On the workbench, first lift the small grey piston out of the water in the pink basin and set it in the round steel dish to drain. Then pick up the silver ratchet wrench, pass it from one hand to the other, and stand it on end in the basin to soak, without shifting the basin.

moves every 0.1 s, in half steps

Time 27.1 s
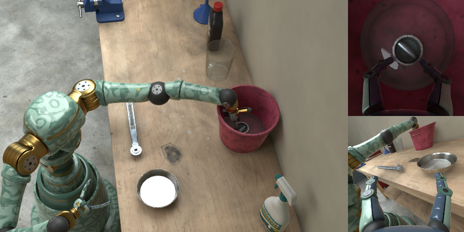C556 R450864420568507573570524433083t500450596i500549597e368895393 L575877499535594496488500401041t500527596i500475597e498845511

hold
Lt500501500
L494498501
hold
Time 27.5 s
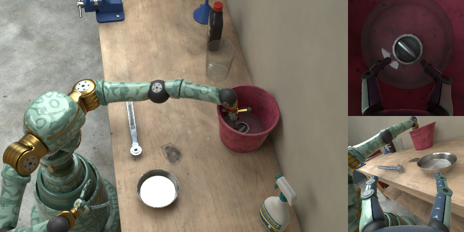C556 R450864420568507573570524433083t500450596i500549597e368895393 L575877499535594496488500401044t500528596i500473597e498844512

hold
Lt500494500i500506500
Lt500488500i500512500
Lt500488500i500512500
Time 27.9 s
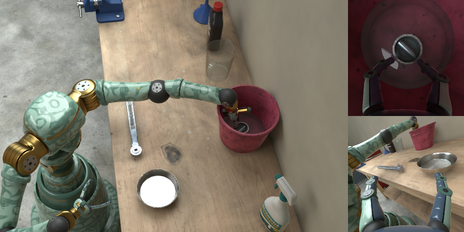C556 R450864420568507573570524433083t500450596i500549597e368895393 L575877499535594496488500401029t500520596i500480597e498844512

Lt500498499i500504499
Lt500493498i500511497
Lt500498499i500503499
Lt500492498i500510497
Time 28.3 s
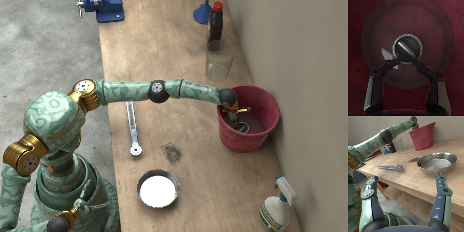C556 R450864420568507573570524433083t500450596i500549597e368895393 L575877499535594496488500401015t500514595i500488595e498844512

Lt500500501i500499501
Lt500498500i500504499
Lt500503502i500496502
L496498502t500497499i500505499
L504500498499500494500t500501501i500497502
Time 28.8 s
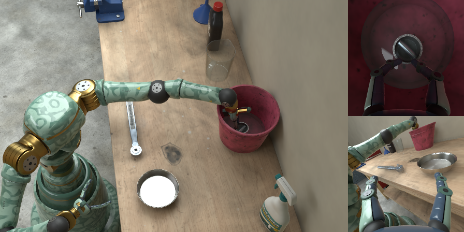C556 R450864420568507573570524433083t500450596i500549597e368895393 L575877499535594496488500401012t500513596i500489596e498845511

L511504495499500487500
L512506497497500488500i500496501e502512488
L504508500e501514482
L497510499e501510493
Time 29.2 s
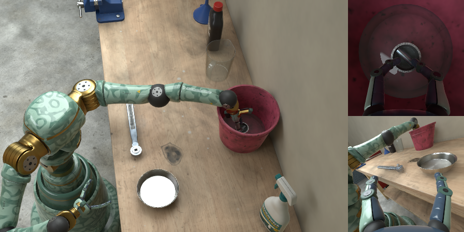C556 R450864420568507573570524433083t500450596i500549597e368895393 L578878498541591495488500401015t500513596i500487597e498847509

L496512500
L494512502
L493514503502500504500
L488514503502500506500i500500501
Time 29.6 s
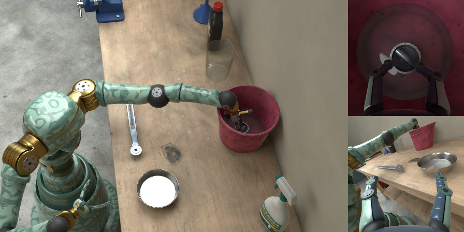C556 R450864420568507573570524433083t500450596i500549597e368895393 L578879497541591495488499401015t500513596i500487596e498847509

L486514504501500508500
L485514505502500510500t500497499i500506498
L483514505503500512500t500492498i500512496
L483512505503500512500
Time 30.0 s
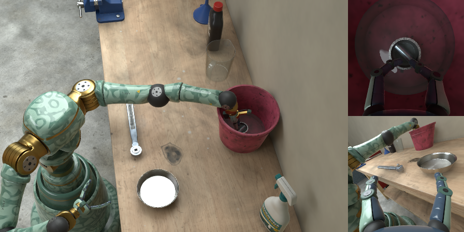C556 R450864420568507573570524433083t500450596i500549597e368895393 L575879497536593496488500401005t500508594i500492594e498847509

L483510507501500513500t500497500i500506498
L483508507500500511500t500510504i500491504
L483508507502500510500t500512505
L489508505t500514505i500489504
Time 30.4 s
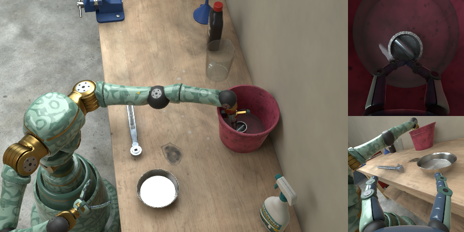C556 R450864420568507573570524433083t500450596i500549597e368896393 L572879498530595496488500401000t500506593i500495593e498847508

Lt500514505i500488504
L496510502t500515505i500487504
Lt500514505i500486505
Lt500514504i500485505
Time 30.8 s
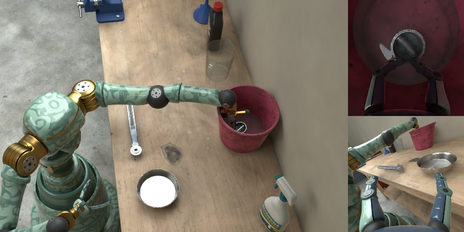C556 R450864420568507573570524433083t500450596i500549597e368896393 L572879498529596496488500401009t500512595i500492594e498847508

L499500503500500500500i500484505
Lt500501500i500485504
L497502503t500493498
Lt500491498i500488503
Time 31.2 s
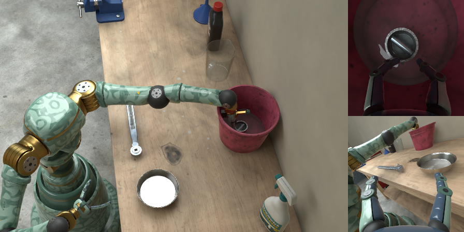C556 R450864420568507573570524433083t500450596i500549597e368896393 L572879498529596496488500401024t500520598i500485597e498847508

Li500490503
Lt500499499i500489502
L497502503t500501500
L497496503499500498500t500503500i500489501e500494515
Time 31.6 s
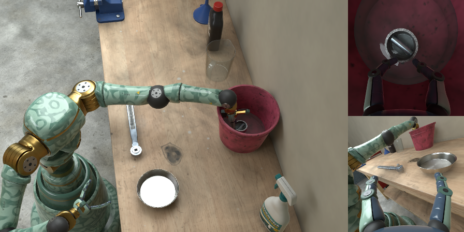C556 R450864420568507573570524433083t500450596i500549597e368896393 L572878498529596497488500401023t500515596i500481598e498847508

L500486504499500494500t500514500i500478498
L500478504498500490500t500521500i500478497
L504472505498500481500i500490498
L514470507496498471500i500499499
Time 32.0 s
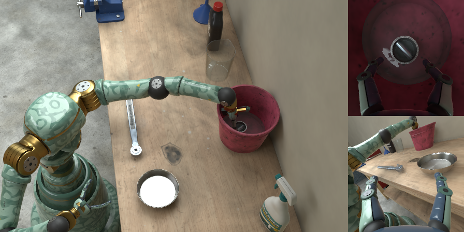C556 R450864420568507573570524433083t500450596i500549597e368895393 L574875499536593496488500401063t500534597i500460597e497842517

L514478507496498476500i500504500
L504490505497500488500
hold
hold
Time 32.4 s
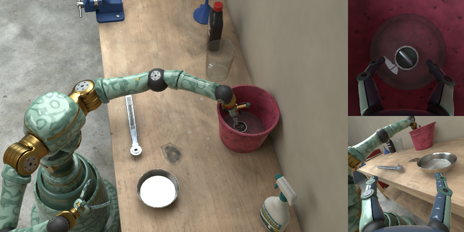C556 R450864420568507573570524433083t500450596i500549597e368895393 L576872499546588494489500401063t500537596i500463596e496841523

hold
hold
Le498492490
hold
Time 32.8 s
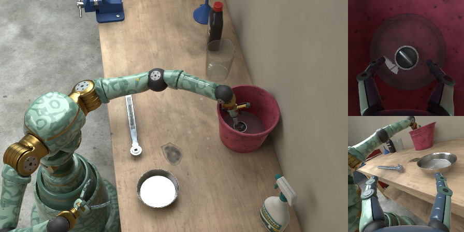C556 R450864420568507573570524433083t500450596i500549597e368895393 L576872499546589494489500401062t500537596i500463597e496840523

Le498486486
hold
Le500490485
hold
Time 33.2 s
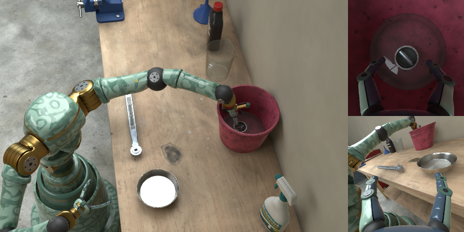C556 R450864420568507573570524433083t500450596i500549597e368896393 L576872499546589494489500401062t500537596i500463597e496837521

hold
hold
L497506499502500506500
L496518495503500512500
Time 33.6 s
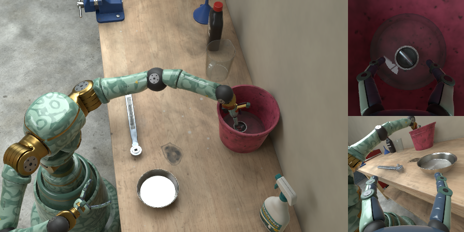C556 R450864420568507573570524433083t500450596i500549597e368896393 L576872499545589495489500401062t500537596i500463597e496838519

L498526494503500512500
L499528498501500508500
L498524501500500504500
L496520502499500503500e503534466
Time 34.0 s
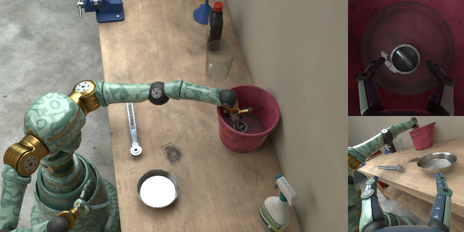C556 R450864420568507573570524433083t500450596i500549597e368896393 L577878498539592496489500401062t500537596i500463597e498846510

L494514502e502522480
L494508501e501508497
hold
hold
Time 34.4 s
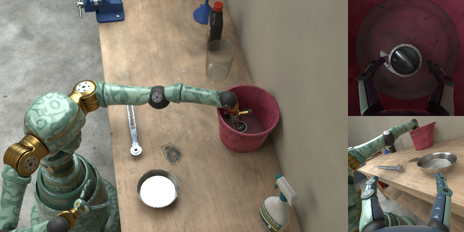C556 R450864420568507573570524433083t500450596i500549597e368896393 L577880498538592496489500401062t500537596i500463597e498848509

hold
hold
L493500503t500498500i500505500
Lt500493500i500513500
L493498503500500500500t500496500i500506500e501502497
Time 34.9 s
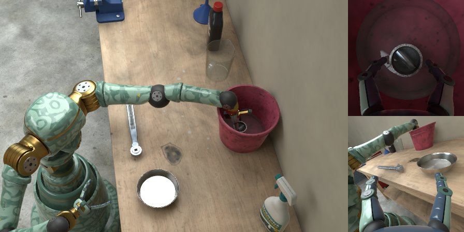C556 R450864420568507573570524433083t500450596i500549597e368896393 L577880499538592496489500401055t500534596i500468597e498847510

Lt500498500i500504500e500508491
Lt500499500
hold
Lt500497500
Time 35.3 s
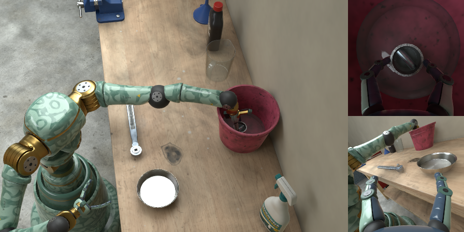C556 R450864420568507573570524433083t500450596i500549597e368896393 L577880499538592496489500401049t500532596i500471597e498848509

Li500506500
Lt500493500i500513499
Lt500489499i500519497
Lt500488499
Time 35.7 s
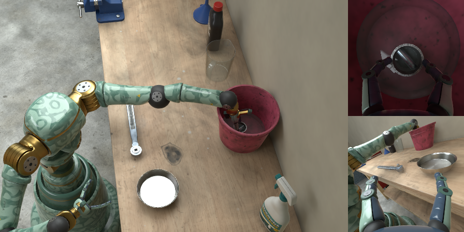C556 R450864420568507573570524433083t500450596i500549597e368896393 L577880499538592496489500401046t500531597i500474597e498848509

Li500515497
Lt500491499i500511498
Lt500494500i500508499
Lt500495500i500506499
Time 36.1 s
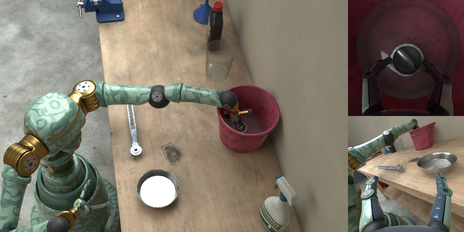C556 R450864420568507573570524433083t500450596i500549597e368896393 L577880499538592496489500401046t500531596i500474597e498848509

L490498502501500502500t500497500i500505500
L488498503502500504500i500504500
L486498504501500506500t500497500
L484498503501500506500t500495500i500506499e499496503
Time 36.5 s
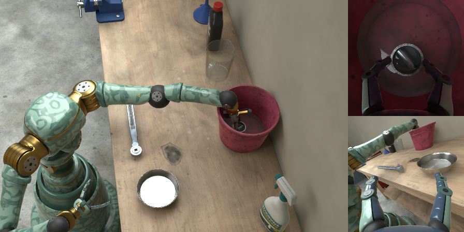C556 R450864420568507573570524433083t500450596i500549597e368896393 L576880499536593496489500401047t500531597i500473597e498848509

L483498501501500506500t500494500i500509499e500492509
L484498503501500506500t500493499i500510498e499498503
L486500502501500506500e499504494
Lt500495500i500508499e500506496
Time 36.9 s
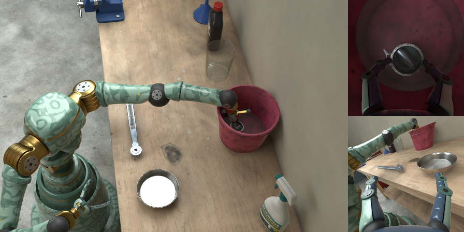C556 R450864420568507573570524433083t500450596i500549597e368896393 L574880499531595497489500401046t500530596i500473597e498846510

L492500501t500496500i500505500
Lt500499500i500502500
L492498501t500501500i500499500
Lt500503500i500497500
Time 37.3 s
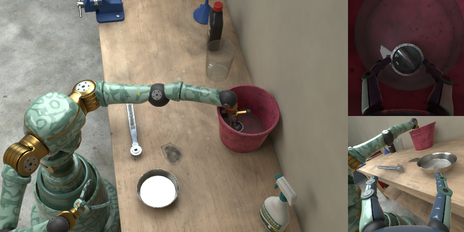C556 R450864420568507573570524433083t500450596i500549597e368895393 L573880499531595497489500401048t500532596i500473597e498846510

Lt500505500i500495500
Li500494500
Lt500501500
hold
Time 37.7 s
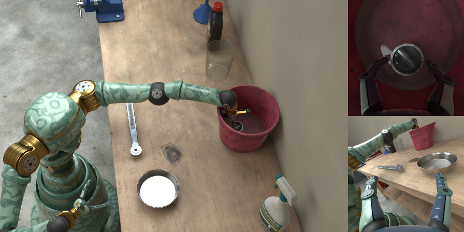C556 R450864420568507573570524433083t500450596i500549597e368895393 L573880499530595497489500401058t500536596i500467597e498846511

hold
L494502502
L494504502
L493504503
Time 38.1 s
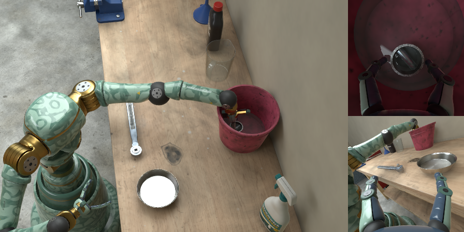C556 R450864420568507573570524433083t500450596i500549597e368895393 L573881499531595497489500401058t500535596i500466597e498846511

L493502503
L494500501501500502500
L494500501
hold
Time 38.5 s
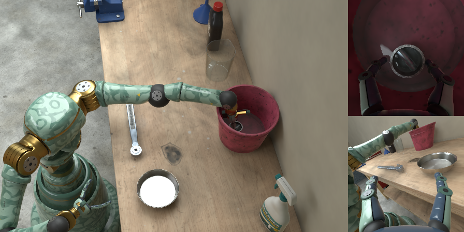C556 R450864420568507573570524433083t500450596i500549597e368895393 L573881499530595497489501401058t500535596i500466597e498847509

hold
L494498501
Lt500493500i500505500
hold
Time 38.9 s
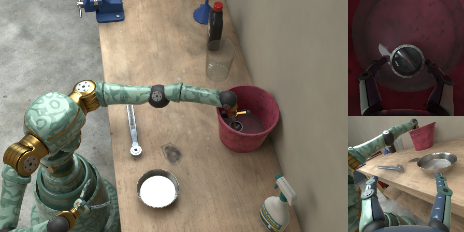C556 R450864420568507573570524433083t500450596i500549597e368895393 L573881499530595497489501401056t500534597i500467597e498847509

Lt500495500i500505500
Li500505500
Lt500504500i500501500
Lt500497500i500509499
